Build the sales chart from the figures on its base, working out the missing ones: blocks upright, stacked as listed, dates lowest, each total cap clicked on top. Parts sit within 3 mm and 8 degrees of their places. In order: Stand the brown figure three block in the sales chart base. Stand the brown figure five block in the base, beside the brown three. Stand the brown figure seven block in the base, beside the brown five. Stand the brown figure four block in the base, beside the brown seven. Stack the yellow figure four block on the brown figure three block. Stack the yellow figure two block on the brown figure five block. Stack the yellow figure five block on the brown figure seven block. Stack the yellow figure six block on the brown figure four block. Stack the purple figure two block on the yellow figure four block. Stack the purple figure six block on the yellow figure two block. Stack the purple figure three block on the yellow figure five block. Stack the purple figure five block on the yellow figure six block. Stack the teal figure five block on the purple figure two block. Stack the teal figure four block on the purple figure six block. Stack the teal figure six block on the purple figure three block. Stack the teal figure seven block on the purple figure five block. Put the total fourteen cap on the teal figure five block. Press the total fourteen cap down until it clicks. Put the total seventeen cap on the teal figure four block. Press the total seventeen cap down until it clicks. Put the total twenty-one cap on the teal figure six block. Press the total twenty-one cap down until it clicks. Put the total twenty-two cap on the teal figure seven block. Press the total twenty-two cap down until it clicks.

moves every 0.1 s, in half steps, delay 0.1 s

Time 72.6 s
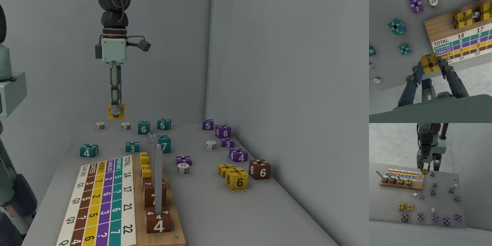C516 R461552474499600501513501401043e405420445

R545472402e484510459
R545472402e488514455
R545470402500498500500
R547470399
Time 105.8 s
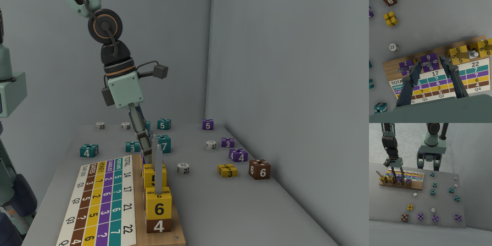C516 R487567428531595507517501401058e405436416

R500442500e464482503
R502424504e459476512
R510418517500502502500e466474521
R519426532e484476528
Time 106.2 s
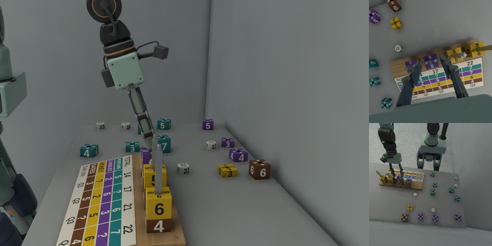C516 R487555428531595506517501401058e398432418

R531450553500504502500e513480533
R543472574500506502500e540488539
R550496588500506502500
R552512592500506502500
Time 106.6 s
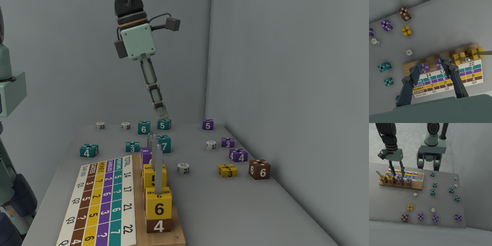C516 R495543441529595505513501401058e404428427

R552524592500506502500
R553532594500506502500
R550536592500506502500
R550536592500506502500e578532541
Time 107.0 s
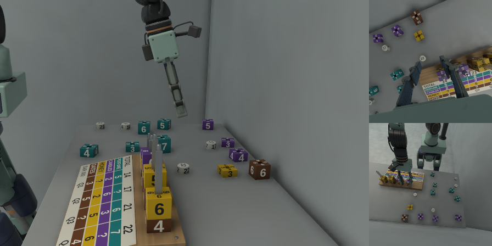C516 R506549461527596504508501400058e421432437

R550536592500506502500e574536543
R550536588500506502500e571540550
R550536590500506500500e569544554
R550538592500506500500
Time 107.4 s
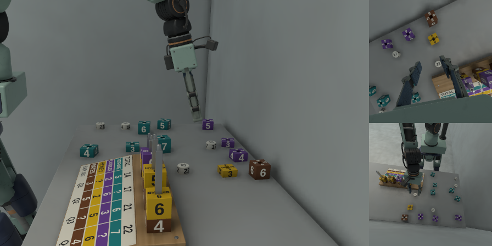C516 R515556479525597503504502400058e433438444

R550536590500506502500
R552536592500506502500
R552536592500506500500
R550536590500506500500
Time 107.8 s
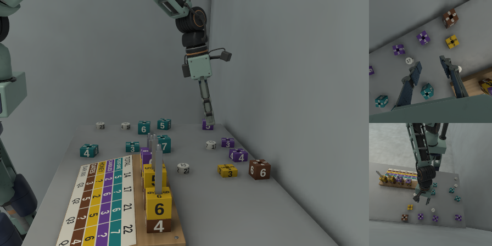C516 R528566501522597501499501400058e450453461

R550536590500506502500
R550536588500506502500
R545532580500504500500
R538528569500504498500e521570556
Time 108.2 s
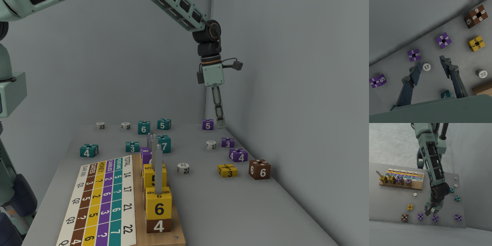C516 R538573520520598500494501400058e459470477

R529520552502504498500
R522516538502502500500
R514508525
R507504511
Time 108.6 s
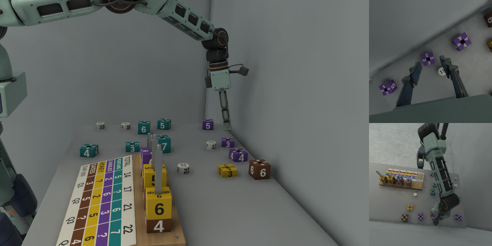C516 R543577530520598499492501400058e461479484

R504500504500502498500
hold
R502502500500500500500
R500500500
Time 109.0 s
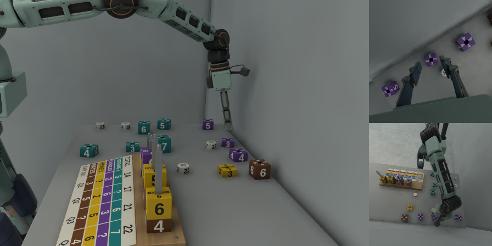C516 R544578532520598499491501400058e461481486

R500500500
R500502500
R500508500
R500524500
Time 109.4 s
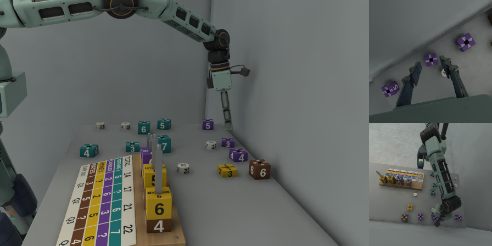C516 R545578532520598499492501400058e461482486

R498544500500498500500
R498556500
R500556500500500500474
R500542500
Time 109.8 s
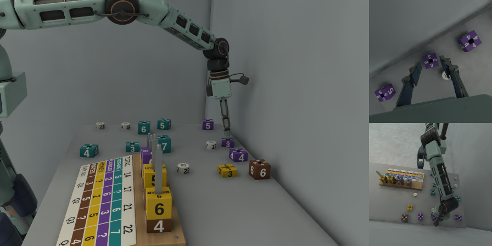C516 R544586532520598499492501400058e462486487

R500524500
R500508500
hold
hold
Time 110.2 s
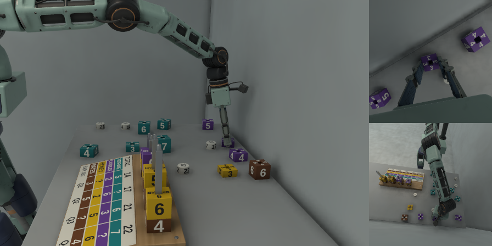C516 R544592532520598499492501400043e462490488

R500504500500500500490
R500496498
R497478494
R495456486500498500500
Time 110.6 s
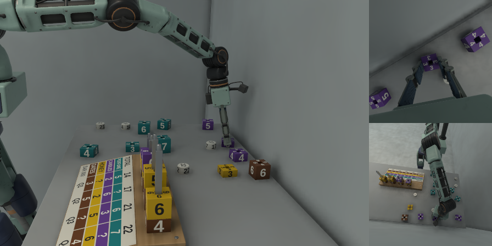C516 R544590531520598499492501400043e462487487

R487434469
R478424452500498500500
R470426432500496500500e481414427
R465436419500494502500
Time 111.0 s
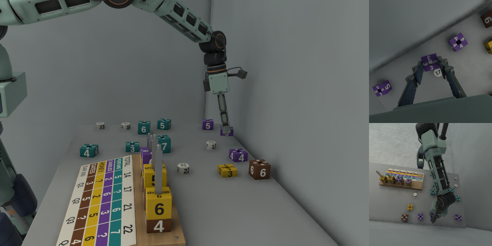C516 R540575522521598500494501400043e459470476

R462448409500494502500
R457454405500496502500
R455460402500496502500
R457464401500494502500
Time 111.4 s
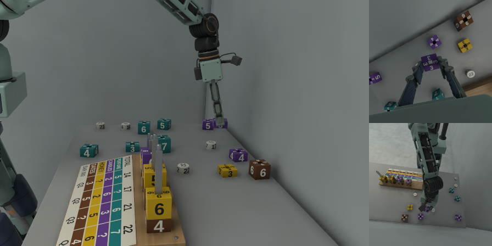C516 R532566504521598501498501400043e453458464

R457466399498494502500e453454428
R457468399498494502500
R457468401500494502500
R457468401500494502500
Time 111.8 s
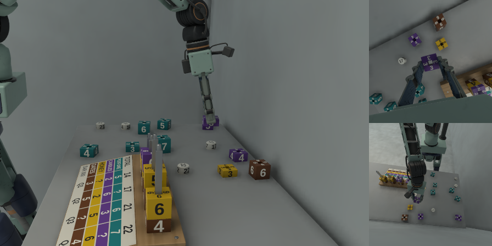C516 R523558482521598501502501400043e442446448

R457466401500494502500
R457466399500494502500
R455468400498494502500e439476445
R455468400498494502500
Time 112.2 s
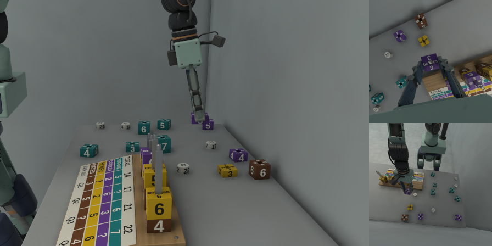C516 R512550458521598503508501400043e425437433

R457468399500496500500
R457468401500496500500
R457468403500494502500
R457470401500494502500
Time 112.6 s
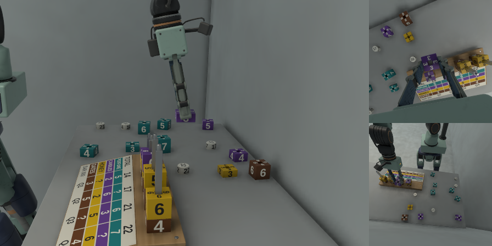C516 R503543437521598504512501401043e411433424

R459474401500494502500e442500463
R459478405500494500500e446504463
R462488415498496500500e457506468
R467498427498496500500e468506475
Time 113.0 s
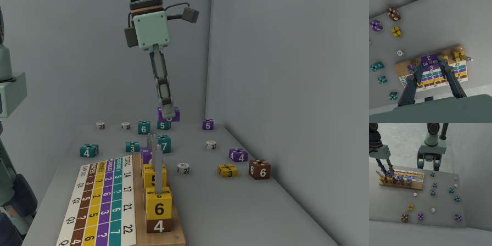C516 R495538416521598505516501401043e400433416

R477508448
R487514467
R495512484
R497508494
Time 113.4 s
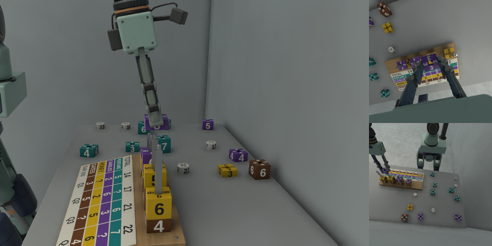C516 R491540408521598505517501401043e397435413

hold
hold
hold
R500504500
R502512500
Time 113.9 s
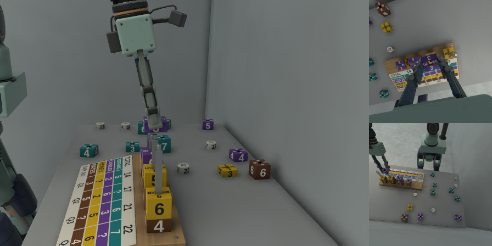C516 R491541408521598504517501401043e397435413

R502526500500498502500
R500540500
R500558500
R500568500
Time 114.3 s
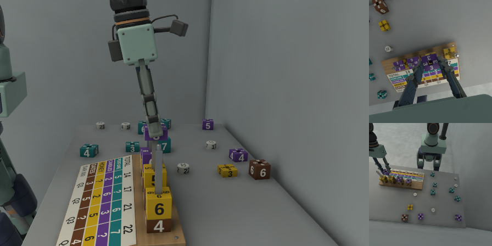C516 R491548408520598505518501402043e400438411

R500564502e518528480
R500552500e515524485
R500532500
R500516500
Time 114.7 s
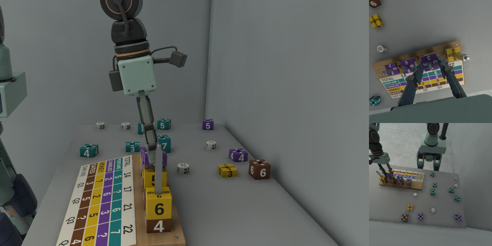C516 R491560408520598505518501402043e404443408

hold
hold
R500502500500500500515
hold
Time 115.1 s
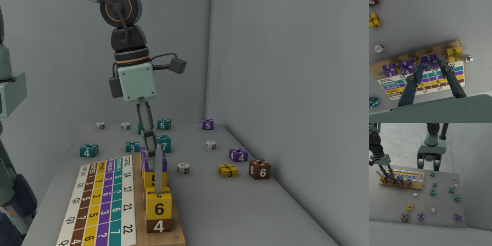C516 R491561408520598505518501402043e404443408

hold
hold
R500496500
R500494500
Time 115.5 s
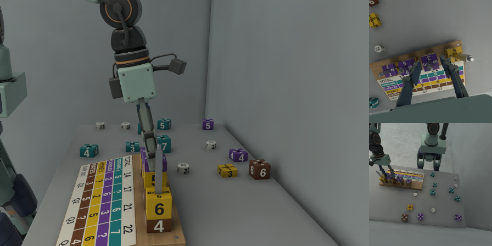C516 R491562408520598504518501402058e404443408

R500482500
R500464500
R500440500
R500420500
